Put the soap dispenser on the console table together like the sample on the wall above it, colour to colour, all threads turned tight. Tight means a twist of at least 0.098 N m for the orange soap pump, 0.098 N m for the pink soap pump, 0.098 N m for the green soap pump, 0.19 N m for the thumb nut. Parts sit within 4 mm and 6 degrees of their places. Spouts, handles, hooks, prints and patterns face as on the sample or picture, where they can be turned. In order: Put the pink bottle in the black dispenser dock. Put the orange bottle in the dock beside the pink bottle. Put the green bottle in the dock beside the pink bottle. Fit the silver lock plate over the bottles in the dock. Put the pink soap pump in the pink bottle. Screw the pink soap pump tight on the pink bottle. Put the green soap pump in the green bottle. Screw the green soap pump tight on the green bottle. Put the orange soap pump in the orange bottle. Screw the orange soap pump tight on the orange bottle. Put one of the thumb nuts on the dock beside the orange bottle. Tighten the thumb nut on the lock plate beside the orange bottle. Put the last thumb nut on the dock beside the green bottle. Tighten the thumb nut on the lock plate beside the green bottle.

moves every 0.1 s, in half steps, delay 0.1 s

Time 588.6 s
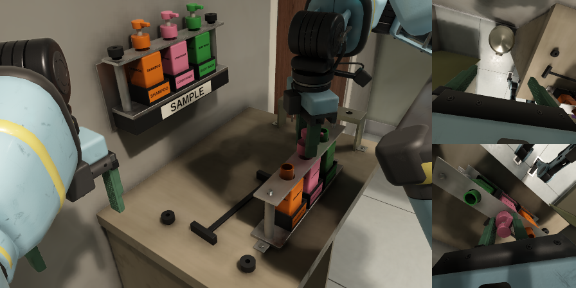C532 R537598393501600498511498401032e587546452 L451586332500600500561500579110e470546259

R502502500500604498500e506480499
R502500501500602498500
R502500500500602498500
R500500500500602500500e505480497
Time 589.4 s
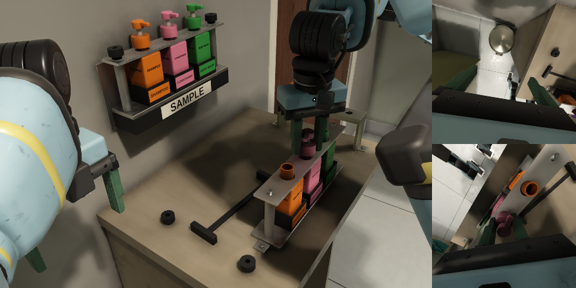C532 R538598393501600498401500488032e589539451 L451586332500600500561500579110e470546259

R502500500500602500500
R502500500500602500500e504478493
R500500500500604498500
R500500498501604498500
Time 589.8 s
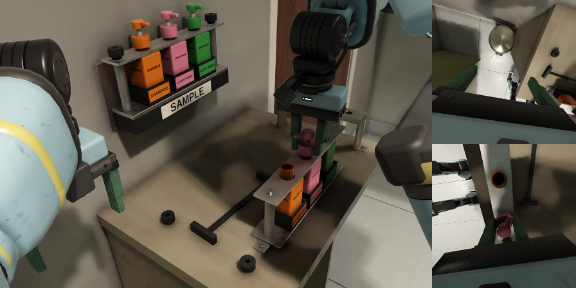C532 R538598393500600498420501560032e590534450 L451586332500600500561500579110e470546259

R500500498501602498500e502474491
R500500500500602498500
R500500500500604498500
R500500500500604500500e503472487
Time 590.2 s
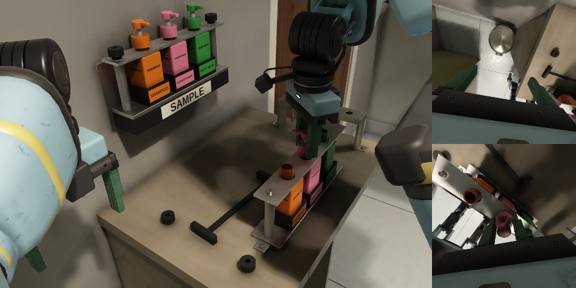C532 R538598393501600499486501599032e590529447 L451586332500600500561500579110e470546259

R500500500500602500500
R500500500500602498500e500498498
R498500500500602498500
R498502500500602500500e499506502
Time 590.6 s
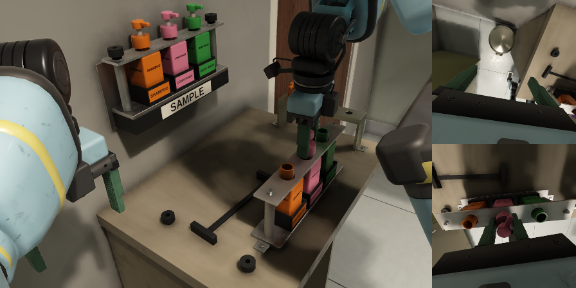C532 R538598393501600499559501580032e590525446 L451586332500600500561500579110e470546259

R500500500502602500500
R500500500500604500500
R498500500500596500500
R500500500500560500500
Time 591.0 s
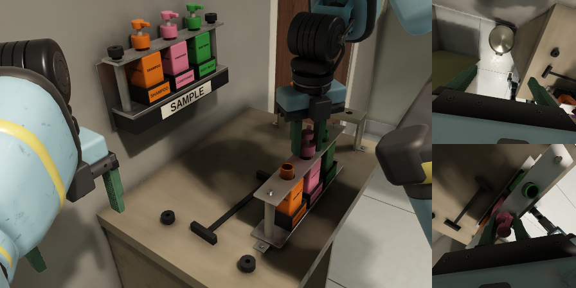C532 R537598393501600499599499516032e591524445 L451586332500600500561500579110e470546259

R500500500500520500500
R500500500500504500500
hold
hold
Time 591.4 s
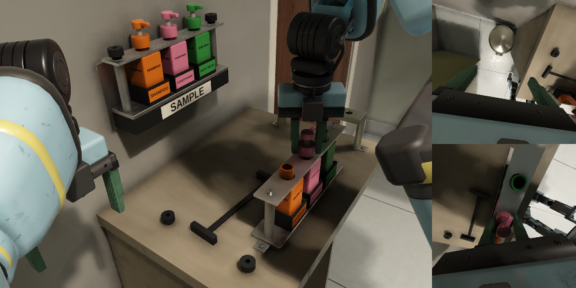C532 R537598393501600499599499489032e591522444 L451586332500600500561500579110e470546259

R498500500500500500531
hold
hold
hold
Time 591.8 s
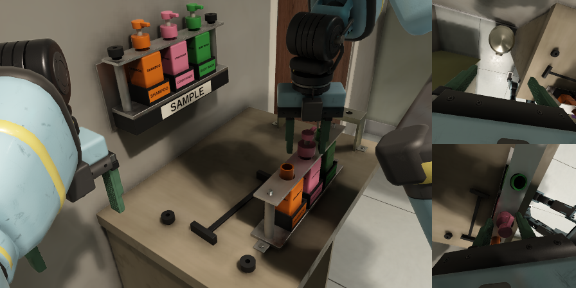C532 R537598393501600499599499488056e590522444 L451586332500600500561500579110e470546259

R502500500500492500500
R502500500500454502500
R500500500502414501500
R500500500502396500500
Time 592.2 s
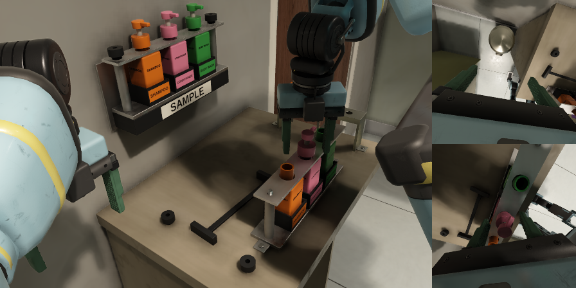C532 R537598393501600499600499503063e591523445 L451586332500600500561500579110e470546259

R500500500500392500500
R500500500500392500500e498522511
R500500500500392500500
R500500500500392500500
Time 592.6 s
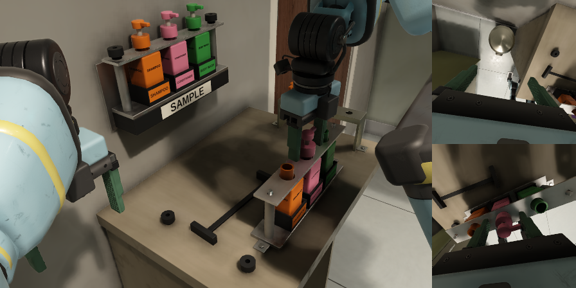C532 R537598393500600500567500574063e589529447 L451586332500600500561500579110e470546259

R500500500500392500500e498522509
R500500500500392500500
R500500500500392500500
R500500500500392500500e497520507
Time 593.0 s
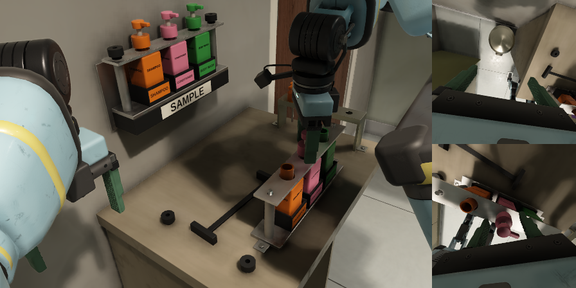C532 R537598393500600500492500600063e589534449 L451586332500600500561500579110e470547259

R500502500500392500500
R500500500500392500500e499516506
R500500500500392500500
R500500500500392500500
